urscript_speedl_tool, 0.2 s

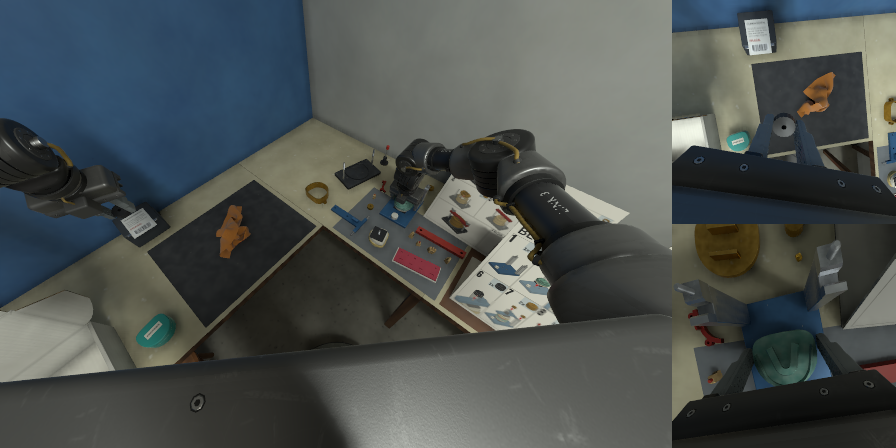R 272 687 576, 21 94 26, 80 -1 -60, 86. L -472 384 300, -17 94 30, 87 0 49, 29. Base. Camera 724, 0 83 56, 100 0 0

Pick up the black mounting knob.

speedl(in_tool([-0.001, 0.001, -0.066, 0.00, 0.00, 0.00]), a=5) # right
rq_move(56) # right
speedl(in_tool([0.000, 0.000, 0.000, 0.00, 0.00, 0.00]), a=5) # left
rq_move(202) # left
set_base([0.000, 0.000, 0.00])
